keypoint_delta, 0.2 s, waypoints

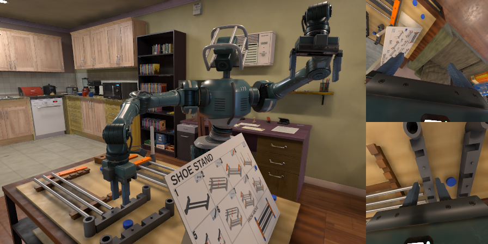R -197 367 595, 0 100 0, 80 0 -59, 40. L 406 -9 663, -14 94 -31, 97 7 -23, 110. Base. Camera 436, 0 20 98, 100 0 0

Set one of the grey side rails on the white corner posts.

R501518500 L500500500 B500500500
